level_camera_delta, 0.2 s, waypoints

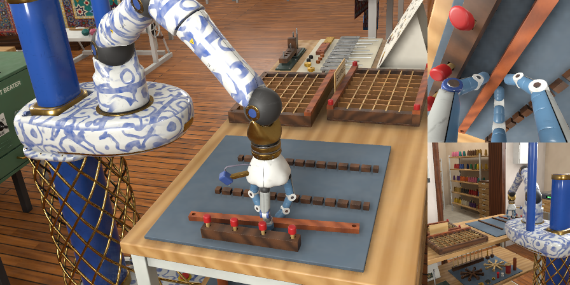R 48 648 947, 0 100 -1, 30 1 96, 23, tips 0 -26 147, 16 9 146, -11 7 147. Base. Camera 671, -5 44 90, 99 12 0

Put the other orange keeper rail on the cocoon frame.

R498503500500500501494t500501500i500500500m506495499 B500500500
